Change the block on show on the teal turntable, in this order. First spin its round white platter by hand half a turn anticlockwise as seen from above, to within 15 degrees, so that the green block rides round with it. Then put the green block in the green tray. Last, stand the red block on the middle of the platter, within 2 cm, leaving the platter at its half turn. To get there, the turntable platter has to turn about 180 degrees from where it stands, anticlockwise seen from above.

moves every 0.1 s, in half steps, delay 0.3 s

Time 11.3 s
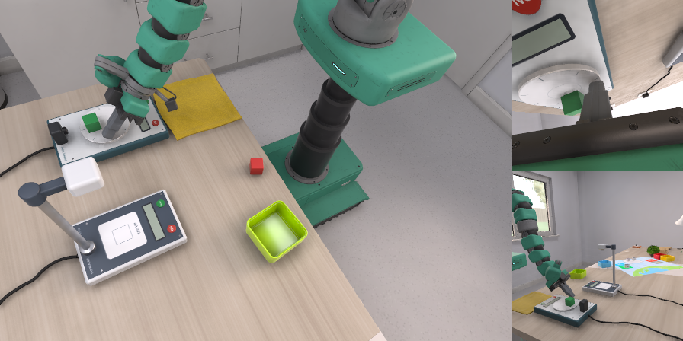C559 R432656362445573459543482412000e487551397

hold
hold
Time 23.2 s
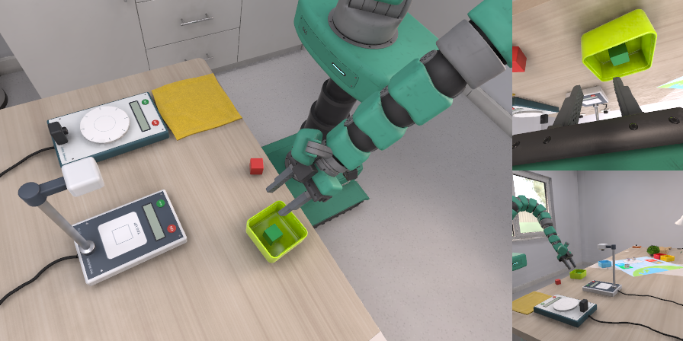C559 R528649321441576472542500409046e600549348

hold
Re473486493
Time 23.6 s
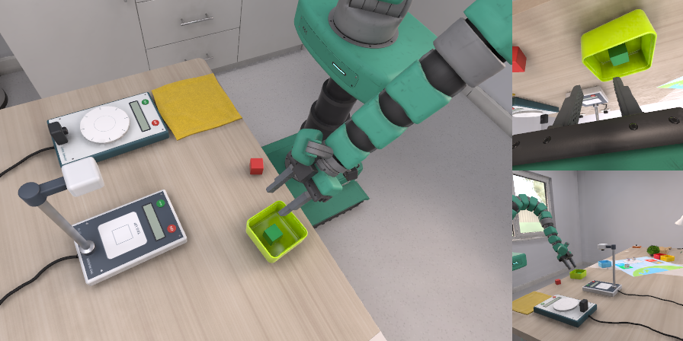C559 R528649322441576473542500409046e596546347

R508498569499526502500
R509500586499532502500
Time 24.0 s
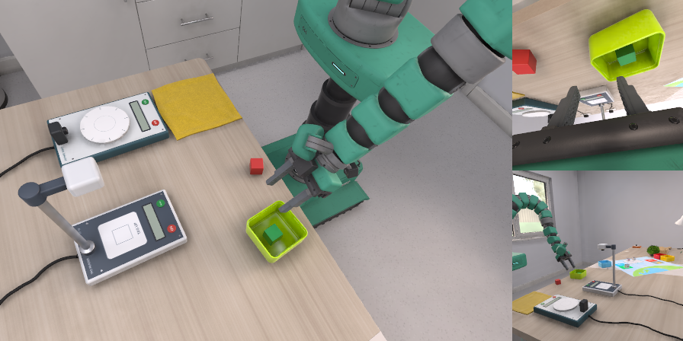C559 R529649329438575478533500406057e596545348

R494520585502528501500
R487524566504520502500
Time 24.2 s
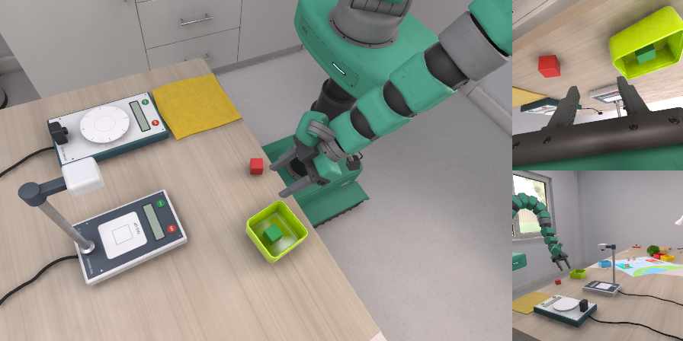C559 R529649339436575485521499402057e599546349

R485520546503514503500e460516487
R492508525
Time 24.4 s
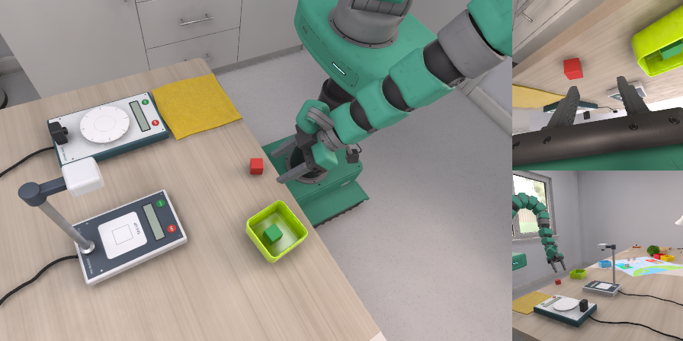C559 R529652347435575492511499401057e597547349

hold
hold
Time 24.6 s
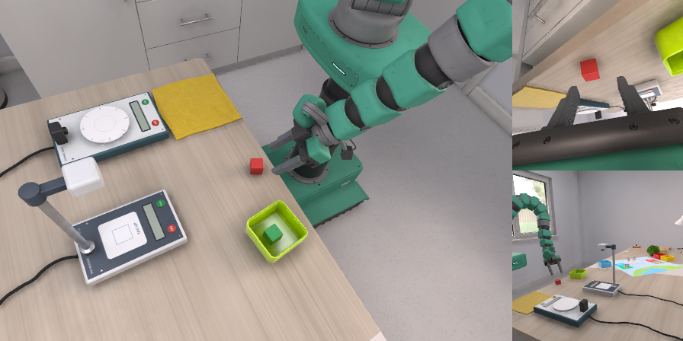C559 R528654353434575496506500400057e593549348

R500498500
R498502499
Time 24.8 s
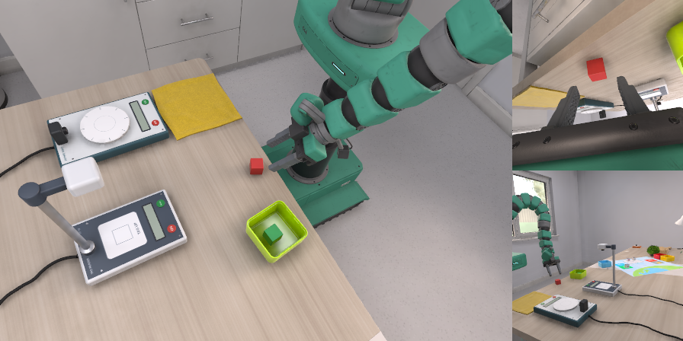C559 R527654354433575497505500400057e592549348

R486518496501498498500
R474534495499496497500
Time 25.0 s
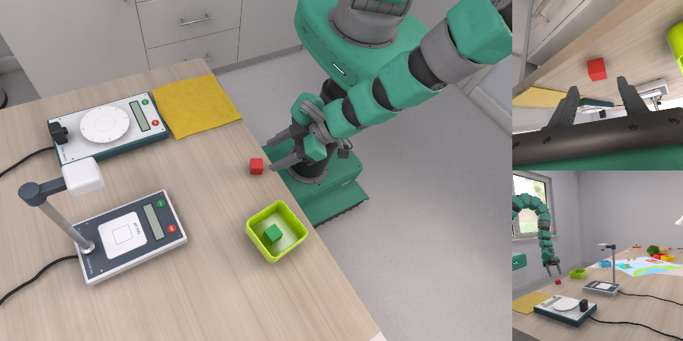C559 R527654354433575497505500400057e592549348

R468538499498498499500
R470534500
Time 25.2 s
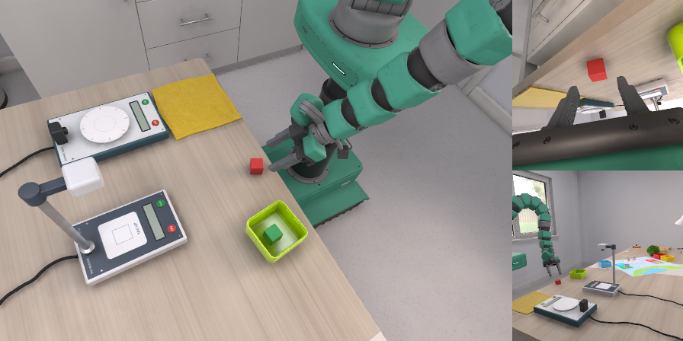C559 R526656353434575497505500400057e589551346

R476528501
R480520500
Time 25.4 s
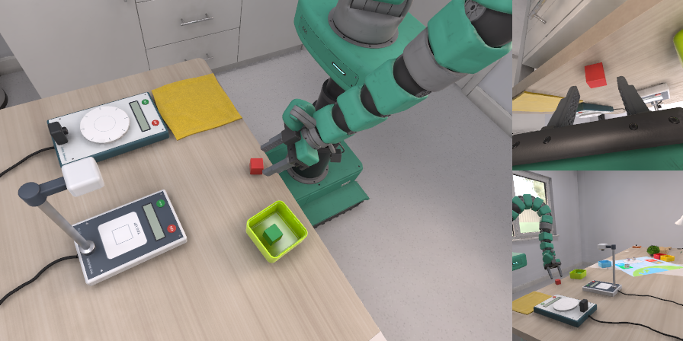C559 R522661353434575496506500400057e582554344

R487512499
R494504499
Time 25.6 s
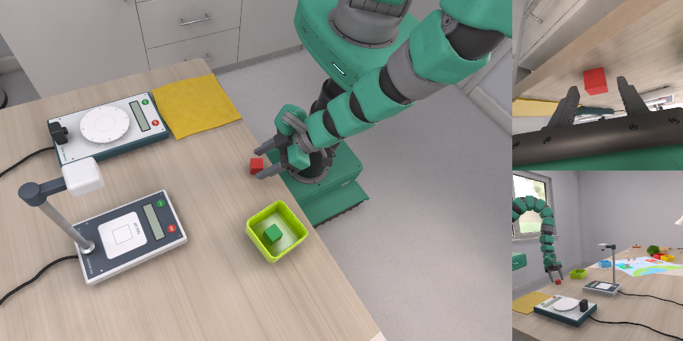C559 R519665353434575496506500400057e577558343

hold
hold
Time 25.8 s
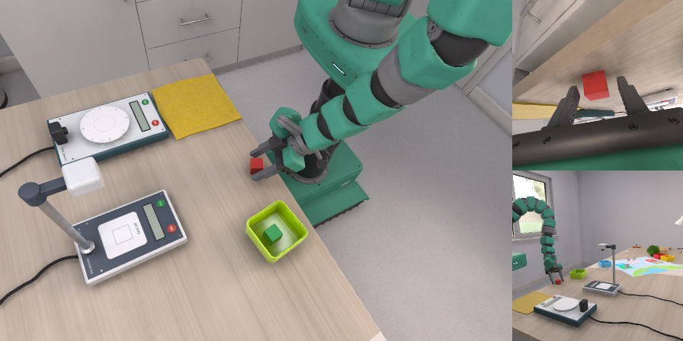C559 R517666353434575496506500400057e575559342

hold
R500498500500500500466
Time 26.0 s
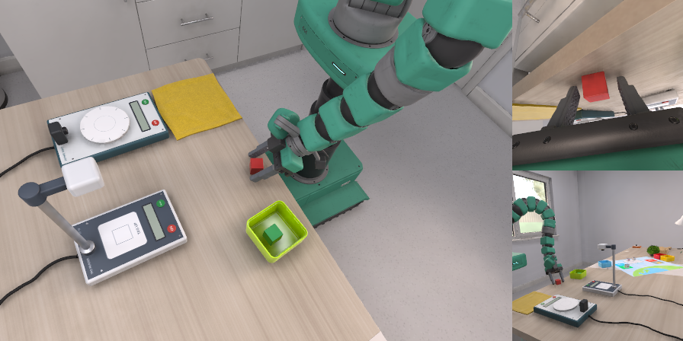C559 R517666353434575496506500400057e574560342

hold
hold
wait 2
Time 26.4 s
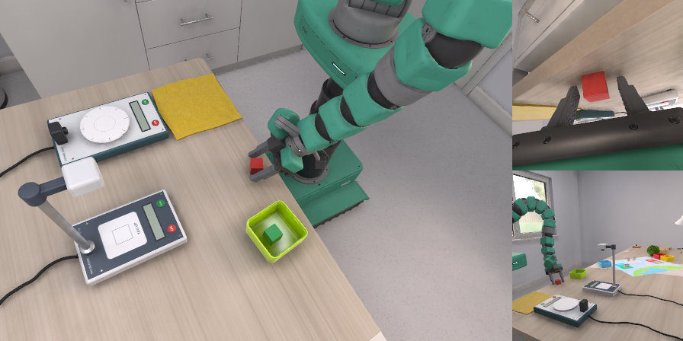C559 R517666353434575496506500400057e574560342

hold
hold
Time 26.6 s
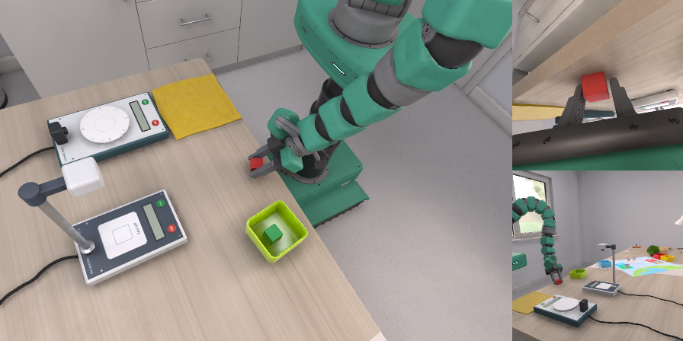C559 R517666353434575496506500400030e574560342

R502498501500500500490
hold
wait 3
